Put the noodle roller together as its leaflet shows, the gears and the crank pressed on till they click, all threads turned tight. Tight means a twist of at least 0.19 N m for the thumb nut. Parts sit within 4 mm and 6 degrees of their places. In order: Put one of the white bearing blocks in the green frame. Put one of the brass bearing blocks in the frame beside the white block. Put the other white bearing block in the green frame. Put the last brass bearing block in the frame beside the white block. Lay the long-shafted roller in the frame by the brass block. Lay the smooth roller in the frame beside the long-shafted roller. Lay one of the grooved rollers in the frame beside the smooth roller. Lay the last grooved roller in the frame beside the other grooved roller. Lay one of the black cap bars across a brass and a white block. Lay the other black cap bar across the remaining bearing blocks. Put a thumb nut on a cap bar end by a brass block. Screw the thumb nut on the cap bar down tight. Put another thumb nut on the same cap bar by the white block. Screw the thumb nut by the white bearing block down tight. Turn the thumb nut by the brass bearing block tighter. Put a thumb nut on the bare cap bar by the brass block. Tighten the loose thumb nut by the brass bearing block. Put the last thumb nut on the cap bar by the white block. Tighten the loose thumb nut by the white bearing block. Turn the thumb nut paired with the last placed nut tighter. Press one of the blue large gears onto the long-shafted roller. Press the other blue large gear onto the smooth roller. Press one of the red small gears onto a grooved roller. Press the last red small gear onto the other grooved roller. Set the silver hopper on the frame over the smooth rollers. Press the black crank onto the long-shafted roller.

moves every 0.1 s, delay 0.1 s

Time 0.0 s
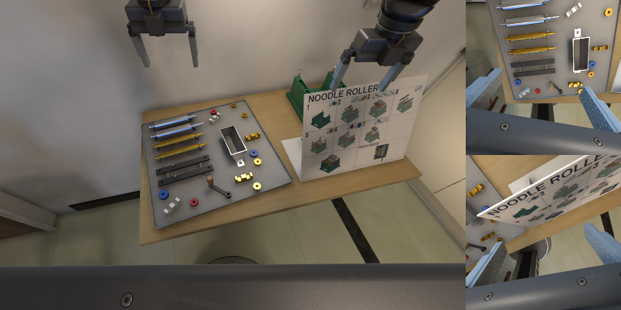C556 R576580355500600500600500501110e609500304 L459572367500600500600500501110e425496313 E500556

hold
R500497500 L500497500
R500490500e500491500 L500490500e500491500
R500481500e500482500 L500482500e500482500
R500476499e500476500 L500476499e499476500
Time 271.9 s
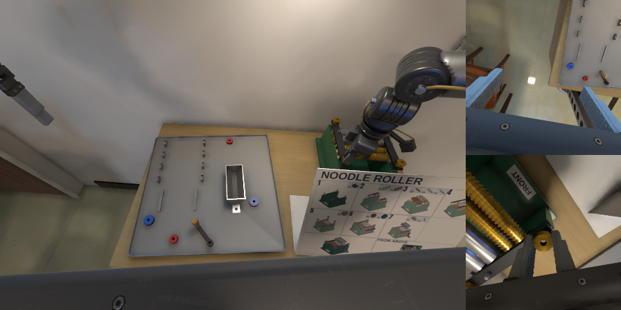C556 R589633336500600499442500419024e633538304 L393572319500600500599500489110e362497265 E497556

R500500499500563499500
R500500499500563499500
R499500499500563499500
R499500499500562499500e500501501
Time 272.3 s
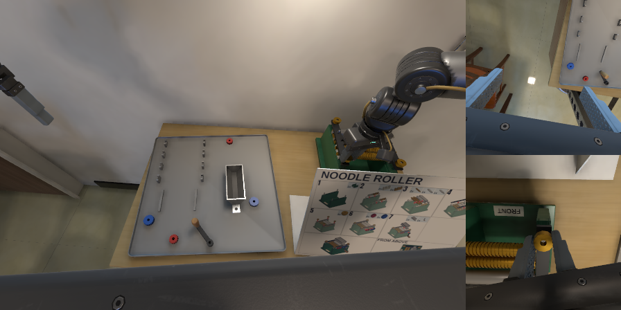C556 R589633336500600500400500494024e634539304 L393572319500600500599500489110e362497265 E497556

R499500499500563499500
R499500499500563499500
R499500499500563499500e498502502
R499500499500563499500
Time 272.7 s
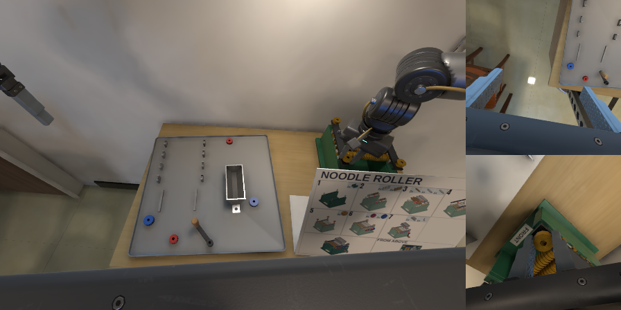C556 R588633336500600500431500572024e634541304 L393572319500600500599500489110e362497265 E497556

R499500500500562499500
R499500500500562500500
R499500500500556500500e499501501
R499500500500547500513
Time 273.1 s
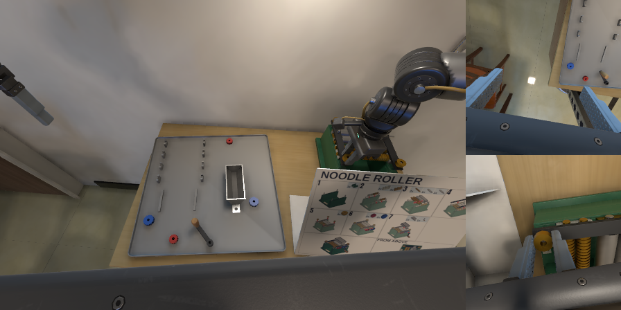C556 R588633336500600500511500599024e634542304 L393572319500600500599500489110e362497265 E497556

R499500500500528500500
R499500500500511500500
hold
R500500500500497500500
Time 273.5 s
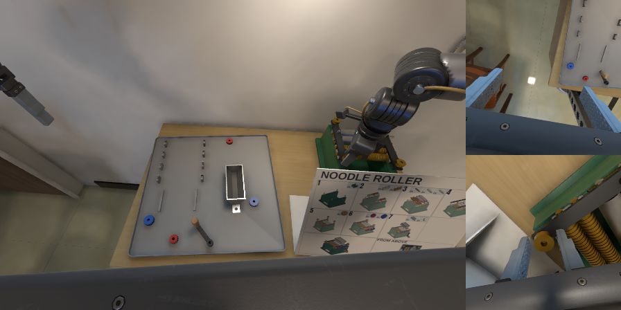C556 R588633336500600500552500585037e634543304 L393572319500600500599500489110e362497265 E497556

R501500499500483500500
R501500499500466500500
R501500500500452500500e498496501
R500500500500443500500
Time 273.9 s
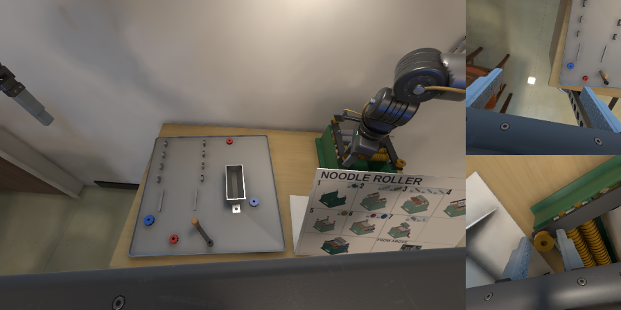C556 R588633336500600500532500595037e634543304 L393572319500600500599500489110e362497265 E497556

R500499500500440500500
R500499500500438500500
R500500500500438500500e498496501
R500500500499438500500
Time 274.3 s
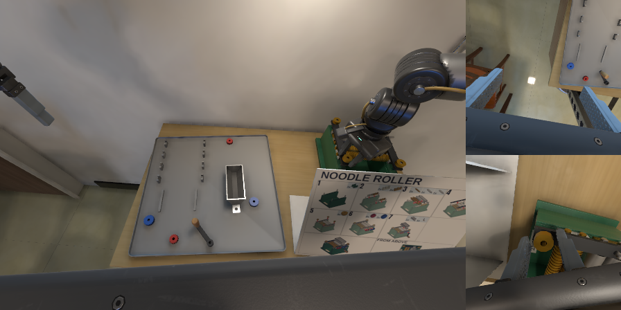C556 R588633336500600500452500588037e634542304 L393573319500600500599500489110e362497265 E497556

R500500500499438500500
R500499500500438500500e499496500
R500500500500438501500
R500500499500438501500
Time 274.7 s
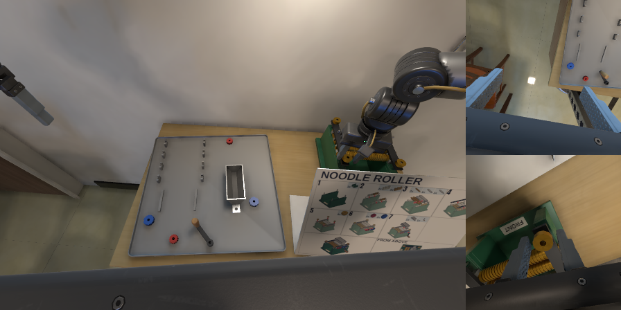C556 R588633336501600500402501521037e634540305 L393572319500600500599500489110e362497265 E497556

R500500499499438500500e499496501
R500500500500439500500
R500500501500438500500
R500500500500438500500e498496501
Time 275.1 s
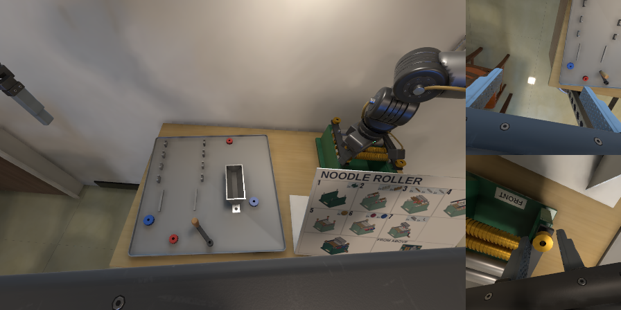C556 R588633336501600500420500439037e633538305 L393572319500600500599500489110e362497265 E497556

R500500499499438500500
R500499500499439500500
R500500500499438501500
R500500500500439501500e498494500
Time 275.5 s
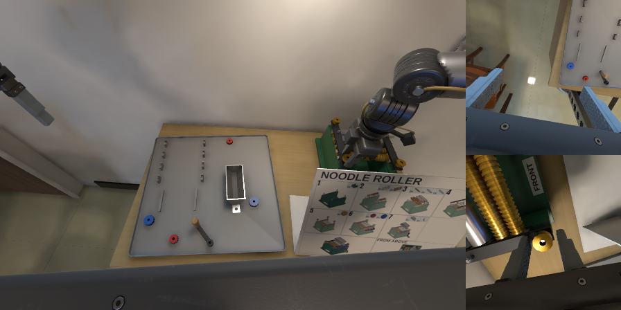C556 R588633336501600499494500400037e633537305 L393573319500600500599500489110e362497265 E497556

R500500500500446500500
R500499500500455500475
R500499500500472500500
hold
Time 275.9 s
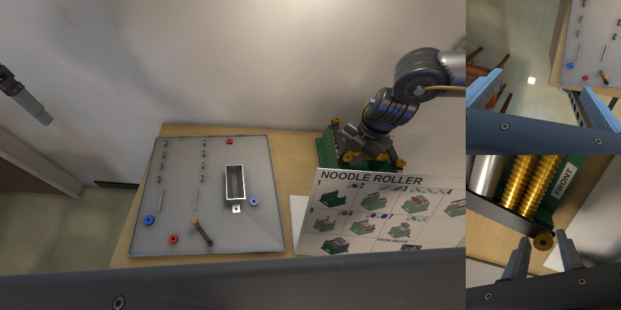C556 R588633336501600500564499424037e632535306 L393572319500600500599500489110e362497265 E497556

hold
hold
hold
R500500500500517500500
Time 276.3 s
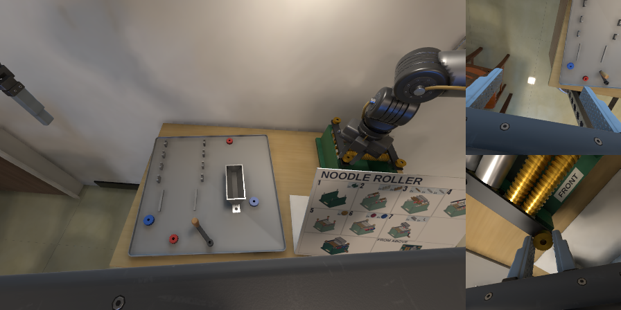C556 R588633336500600500571500430026e632535305 L393572319500600500599500489110e362497265 E497556

R500500500500535500500
R500500500500550500500
R500500500500557500500e500501500
R501500500500561500500
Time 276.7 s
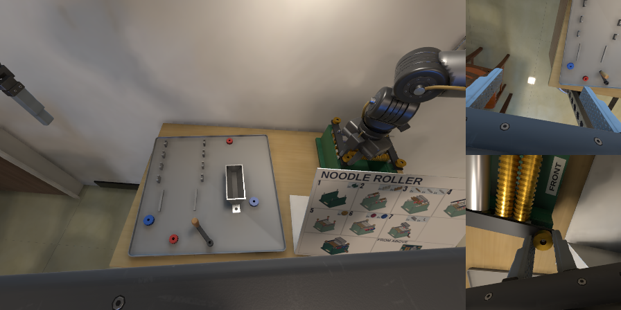C556 R588633336500600499528499404026e632536305 L393572319500600500599500489110e362497265 E497556

R501500500501561499500
R501500500501562499500
R500500499500561500500
R500500499501562500500e501501499
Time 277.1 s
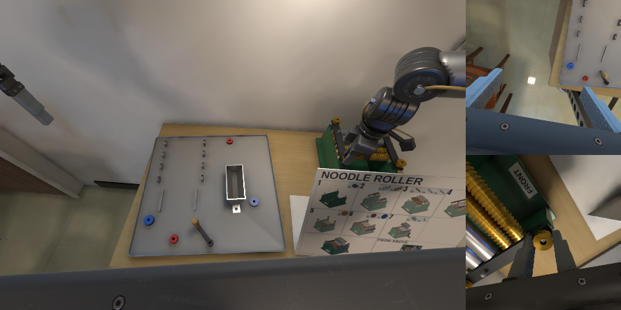C556 R588633336500600499447500415026e633538305 L393572319500600500599500489110e362497265 E497556

R500500499501563499500
R500500499500562499500
R500500499500561500500
R500500499500561500500e500503500
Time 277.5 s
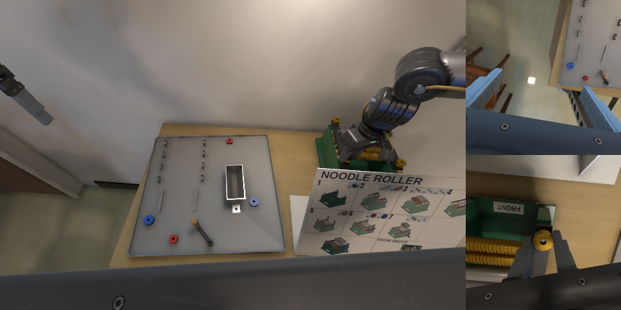C556 R588633336500600500401500487026e633539305 L393572319500600500599500489110e362497265 E497556

R500500499500561499500
R500500499500562499500
R499500499500563500500e500503500
R499500499500563500500
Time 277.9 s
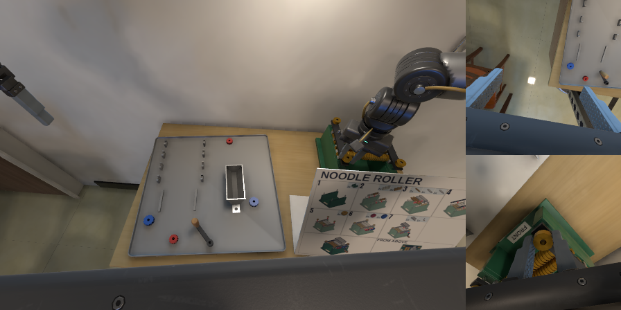C556 R589633336500600500425500566026e634541304 L393572319500600500599500489110e362497265 E497556

R499500499500561500500
R499500499500562500500e500503500
R499500499500560500500
R499500499500554499500
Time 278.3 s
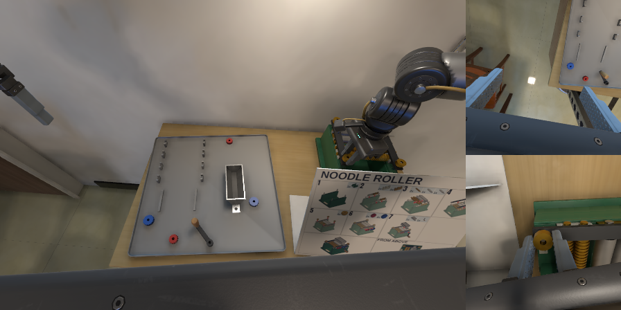C556 R589633336500600500501500600026e634541304 L393572319500600500599500489110e362497265 E497556

R499500500500546500511
R499500500500528500500
hold
hold
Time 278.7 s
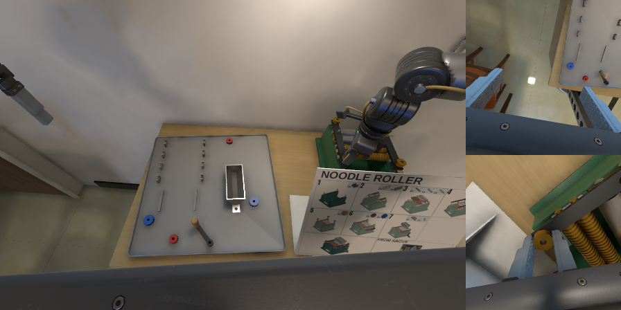C556 R588633336500600499552500585033e634543304 L393572319500600500599500489110e362497265 E497556

R500500500500497500500
R500500500500483500500e499496501
R500500500500466500500
R500500500500452500500
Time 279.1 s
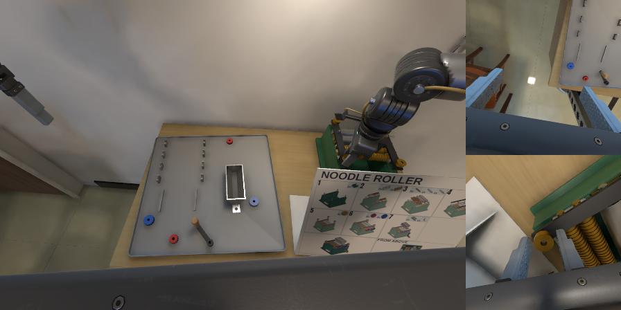C556 R589634336500600499539500592037e634543304 L393572319500600500599500489110e362497265 E497556

R500500500500443500500
R500500500500439500500e498495501
R500500500500438501500
R500500500500438500500
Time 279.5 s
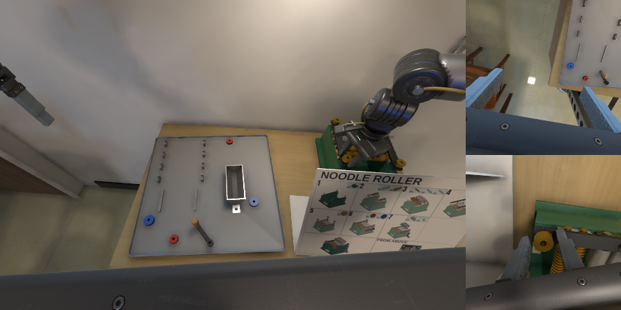C556 R588634336501600500462501593037e634542305 L393573319500600500599500489110e362497265 E497556

R500500499500438500500
R500500500499438500500e499495501
R500500500499438500500
R500499500500438500500
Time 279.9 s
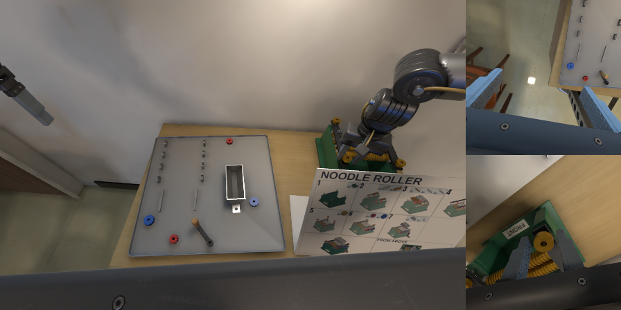C556 R588634336500600499405501532037e634540305 L393572319500600500599500489110e362497265 E497556

R500499499500438500500e499495500
R500500500500439501500
R500500500499438501500
R500500500499438500500
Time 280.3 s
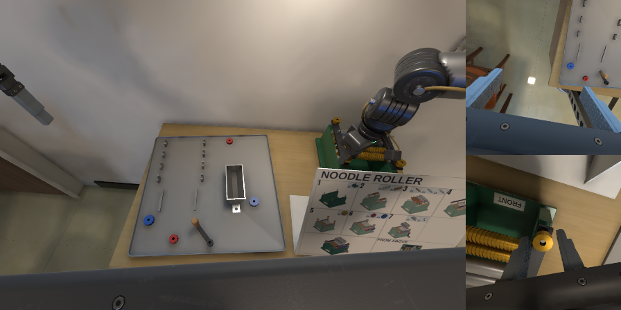C556 R588633336500600500414500449037e633538305 L393572319500600500599500489110e362497265 E497556

R500500500500439500500e498494501
R500500500500438500500
R500499500500438500500
R500499500500438500500
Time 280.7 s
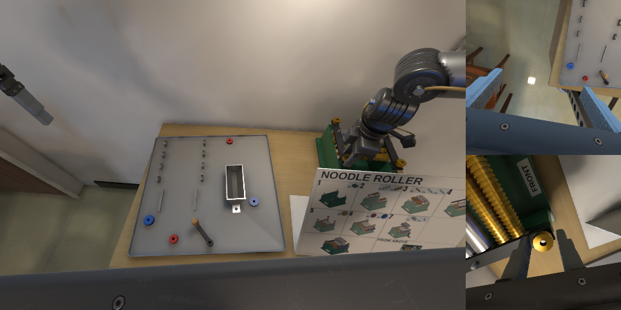C556 R589633336501600500483500401037e633537305 L393572319500600500599500489110e362497265 E497556

R500500500499439501500e498496501
R500501499499445500500
R500500500500455500475
R500500500500472500500
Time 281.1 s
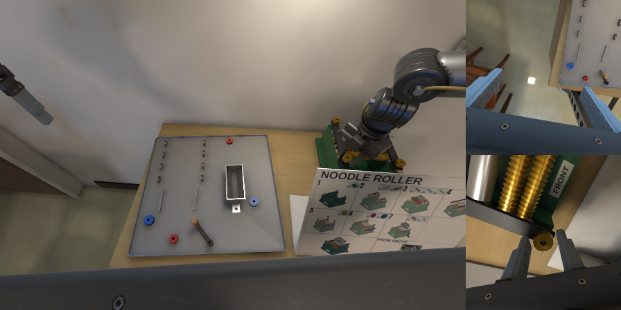C556 R588633336501600500559499419037e632536305 L393572319500600500599500489110e362497265 E497556

hold
hold
hold
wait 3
R500500500500517500500
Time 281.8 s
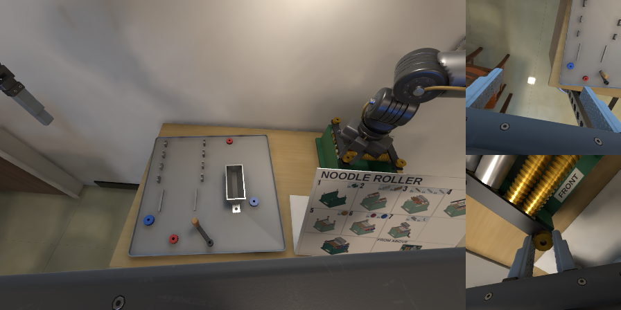C556 R588633336501600500571499430025e632536305 L393572319500600500599500489110e362497265 E497556

R500500500500535500500
R500500500500550500500e500500500
R500500500500556500500
R500500500501561500500
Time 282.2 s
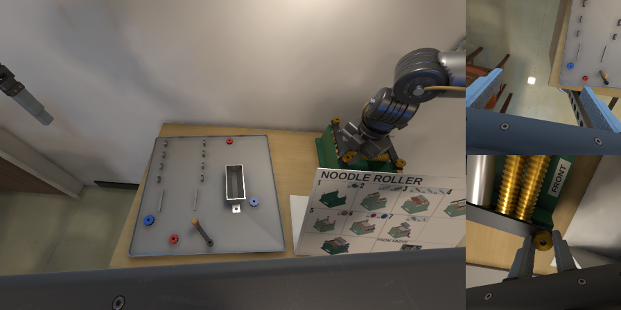C556 R588633336500600499538499408025e632536305 L393572319500600500599500489110e362497265 E497556

R500500500501562499500
R500500500500561499500
R500500499500561500500e501502499
R500500499501562500500
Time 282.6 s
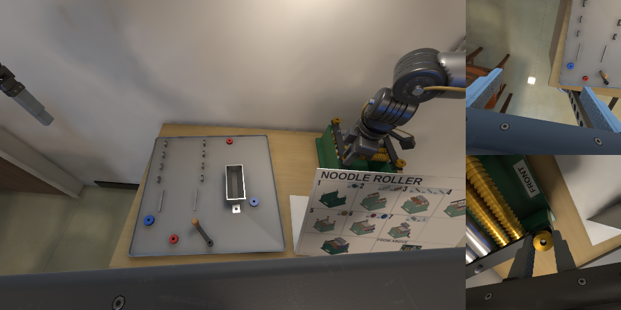C556 R588634336501600499456500410025e633538305 L393572319500600500599500489110e362497265 E497556

R500500499501562500500
R500500499501562500500
R500500499500562499500e500502501
R500500499500561499500
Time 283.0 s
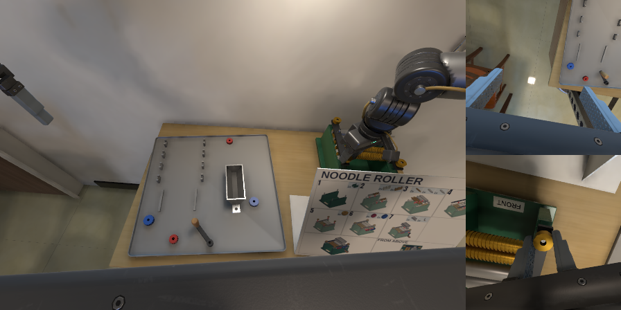C556 R588633336500600500403500476025e634540304 L393572319500600500599500489110e362497265 E497556

R500500499500562499500
R500500499500562500500e501502499
R499500499500562500500
R499500499500562500500
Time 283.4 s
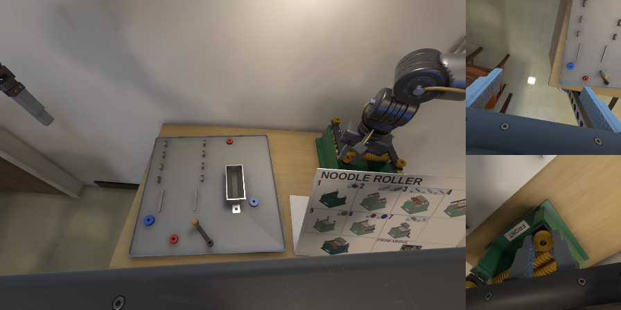C556 R589634336500600500418500557025e634541304 L393572319500600500599500489110e362497265 E497556

R499500499500561500500
R500500500500562500500e500501500
R500500500500561499500
R501500500500555499500
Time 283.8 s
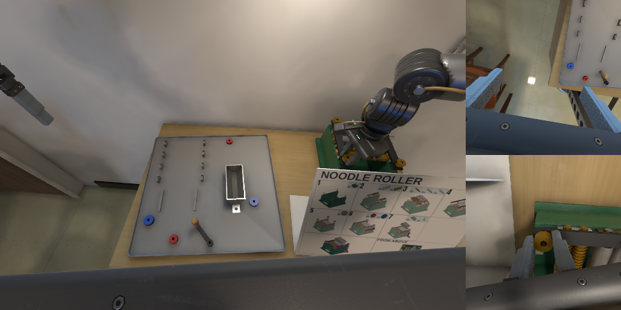C556 R588634336500600500490500600024e634542304 L393572319500600500599500489110e362497265 E497556

R501500499500545500513
R500500499500528500500
hold
R500500500
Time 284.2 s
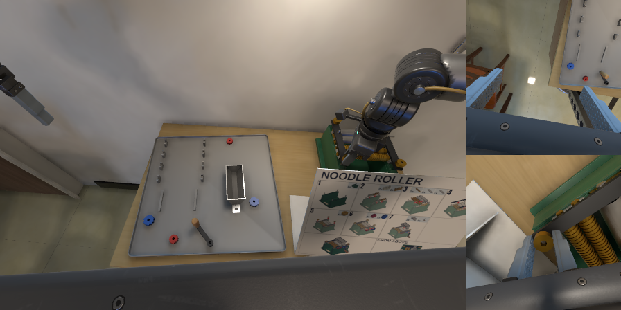C556 R588634336500600500551500586034e635543304 L393572319500600500599500489110e362497265 E497556

R500500500500497500500
R500500500500483500500
R500500500500467500500e500496500
R500500500500452500500
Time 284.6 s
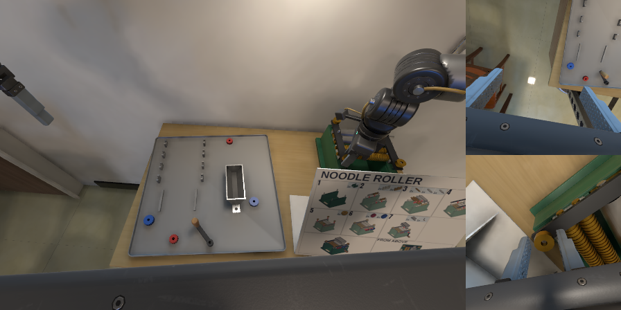C556 R588634336500600500545500589037e635543304 L393572319500600500599500489110e362497265 E497556

R500500500500442500500
R500500500500439500500e500496500
R500499500500439500500
R500499500500438500500
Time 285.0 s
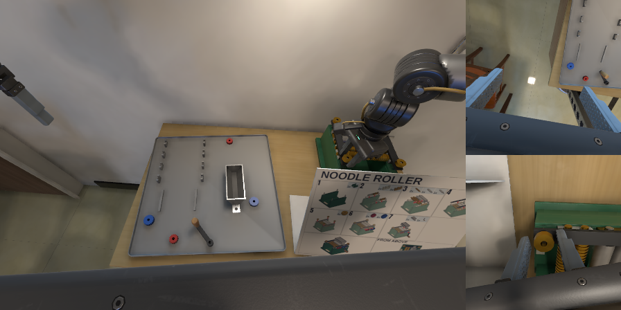C556 R588634336500600500472500596037e634542304 L393572319500600500599500489110e362497265 E497556

R500500500499438500500e499496501
R500500500499438500500
R500500500500438500500
R500500500500439500500e500496500
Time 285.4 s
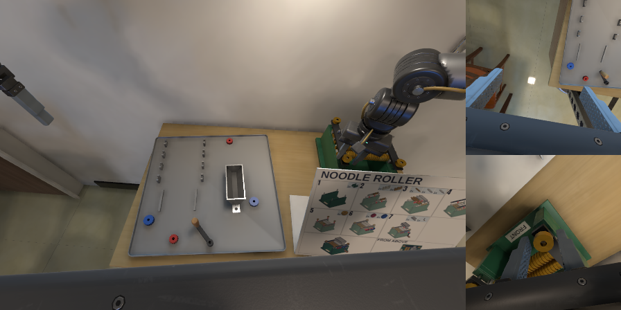C556 R588634336501600499409501541037e633540305 L393572319500600500599500489110e362497265 E497556

R500500500500438500500
R500499500499438500500
R500500499499438501500e499496500
R500500500499438501500
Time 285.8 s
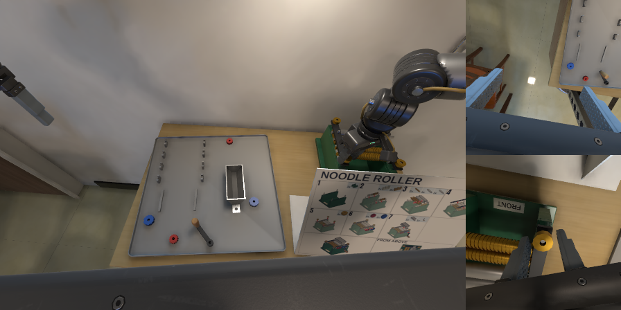C556 R588634336501600500409501459037e633539305 L393572319500600500599500489110e362497265 E497556

R500500500500438501500
R500500500500438500500
R501500499500438500500e499495500
R500500500500438500500
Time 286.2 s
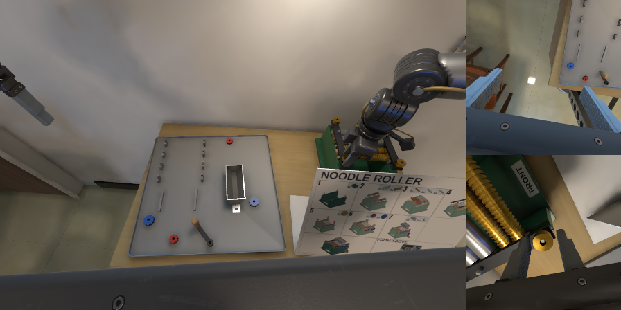C556 R588634336500600500473500404037e633538305 L393572319500600500599500489110e362497265 E497556

R500499500500439500500
R500499500499445500500
R500500500499455500475e499496501
R500500500500473500500
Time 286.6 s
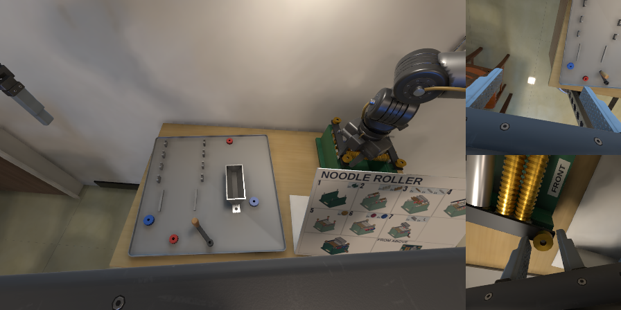C556 R589633336501600500553500415037e633537305 L393572319500600500599500489110e362497265 E497556

R500500500500489500500
hold
hold
hold
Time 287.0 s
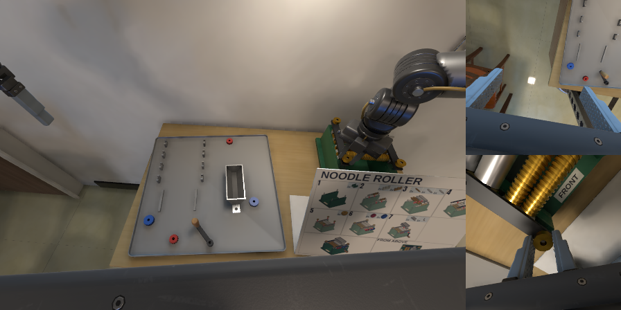C556 R589634336501600500572499430026e632536306 L393572319500600500599500489110e362497265 E497556

R500500500500517500500
R500500500500535500500
R500500500500550500500e500502500
R500500500501556500500
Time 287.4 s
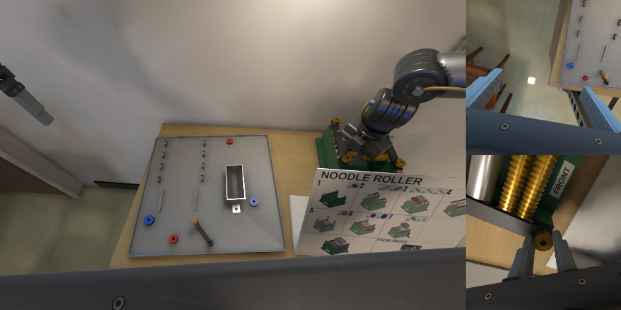C556 R589634336500600499547499412026e632537305 L393572319500600500599500489110e362497265 E497556

R500500500501561500500
R500500500501561500500e501503499
R500500500501562500500
R500500500501562499500
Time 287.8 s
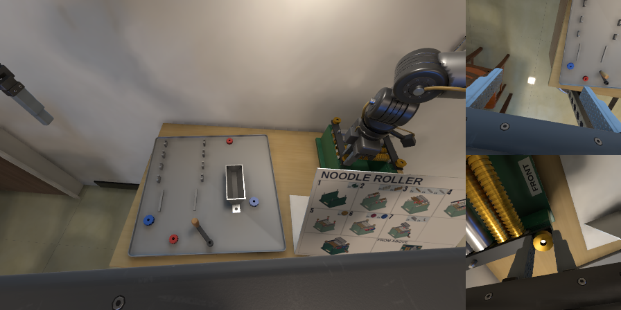C556 R588633336500600499465499406026e633537305 L393572319500600500599500489110e362497265 E497556

R500500500501562499500
R500500499501562499500e502502499
R500500499501562500500
R500500499500561500500
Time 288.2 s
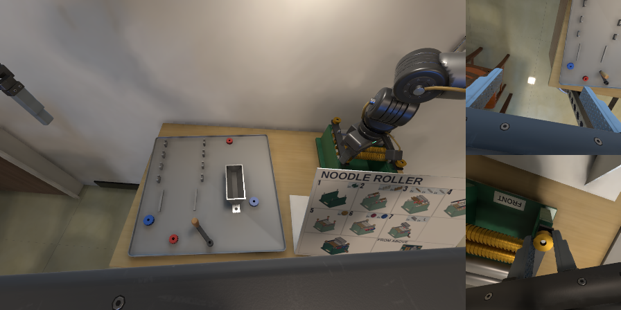C556 R588634336500600500406500466026e633539305 L393572319500600500599500489110e362497265 E497556

R500500499500562499500e500502501
R500500499500563499500
R500500499500562500500
R500500499500562500500e500502500
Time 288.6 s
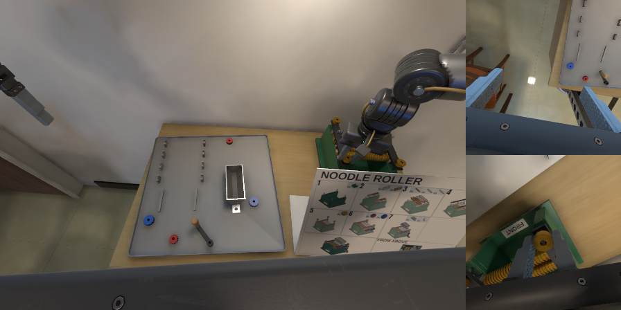C556 R588634336500600500413500549026e634540304 L393572319500600500599500489110e362497265 E497556

R500500499500561499500
R499500499500562499500
R499500500500562500500
R499500500500561500500e499502501
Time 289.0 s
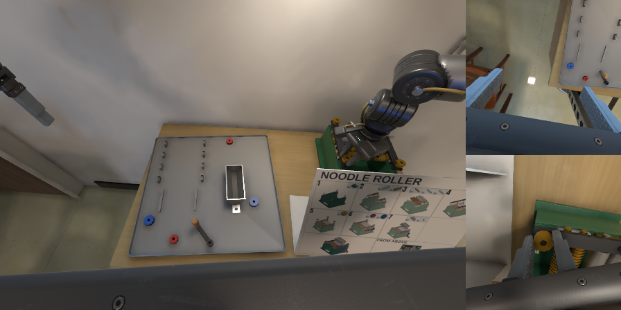C556 R588634336501600500480500598026e634542304 L393573319500600500599500489110e362497265 E497556

R499500500500554500500
R500500500500545500511
R500500500500528500500
hold
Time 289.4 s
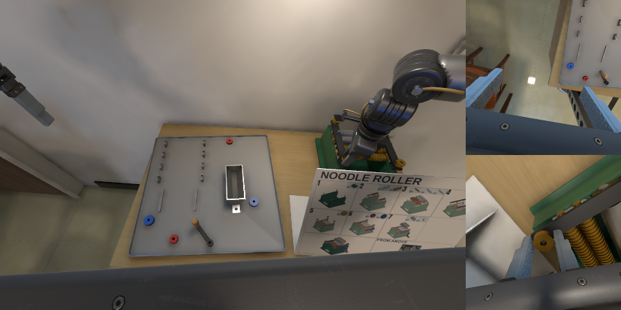C556 R589634336500600499549500587036e634543305 L393573319500600500599500489110e362497265 E497556

hold
R500500499500497500500
R500500499500483500500
R500500500500466500500
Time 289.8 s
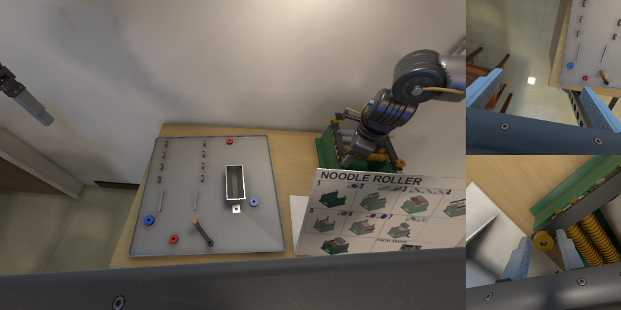C556 R588634336500600499549500587037e634544304 L393573319500600500599500489110e362497265 E497556

R500500500500452500500e500495500
R500500500500444500500
R500499500500439500500
R500499500500438500500e498496501
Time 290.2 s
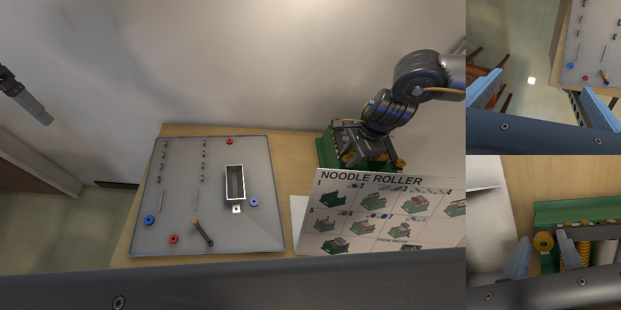C556 R589634336501600500484500599037e634542305 L393572319500600500599500489110e362497265 E497556

R500500500500437501500
R500500500499438501500
R500500500499438500500e499497501
R500500500500439500500
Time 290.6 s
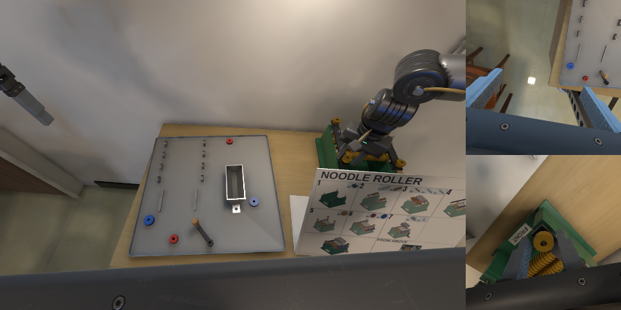C556 R589634336500600499414501551037e634541305 L393572319500600500599500489110e362497265 E497556

R499500500500439500500
R500500500500439500500e500495500
R500500500500438500500
R500500500500438501500
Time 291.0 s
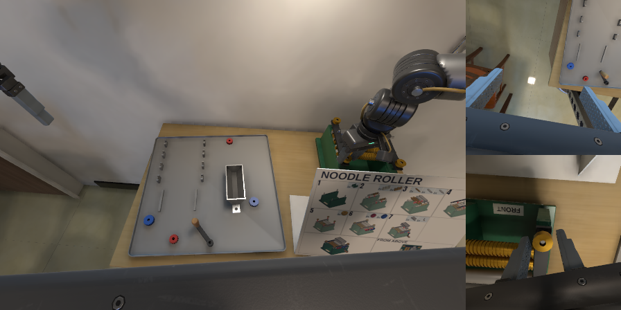C556 R589634336501600500405501468037e633540305 L393572319500600500599500489110e362497265 E497556

R500500499499438500500e500497500
R501500499499439500500
R500499500500438500500e499494500
R500500500500438501500
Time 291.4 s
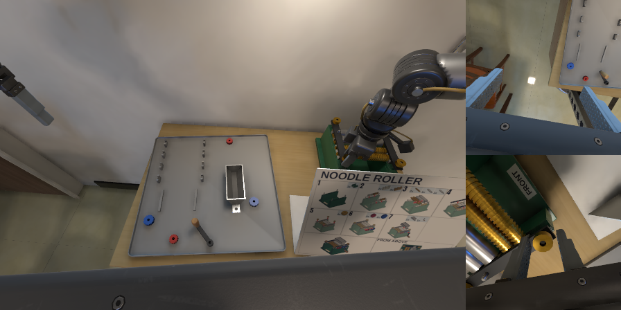C556 R589634336501600500462500407037e633538305 L393572319500600500599500489110e362497265 E497556

R500500500500438500500
R500500500499440500500e499495501
R500500500499446500500
R500500500499455500475
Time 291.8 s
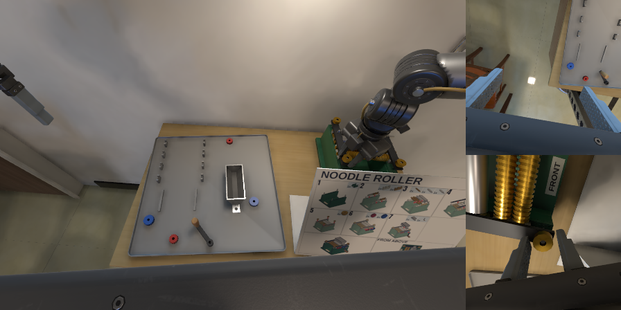C556 R589634336500600500545499410037e632537305 L393572319500600500599500489110e362497265 E497556

R500500500500472500500
hold
hold
R500500500500500500500
